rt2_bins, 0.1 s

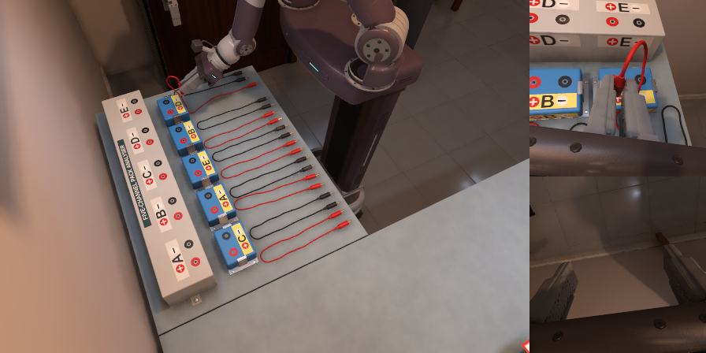R 398 -504 126, 0 0 -100, 0 100 0, 94. L 480 -114 135, 80 -17 -58, -21 -98 -1, 11. Base. Camera 613 705 870, -24 -49 -84, -90 44 0

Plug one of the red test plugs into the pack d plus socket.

0 128 128 128 128 128 128 0 141 125 123 128 128 128 255 128 128 128
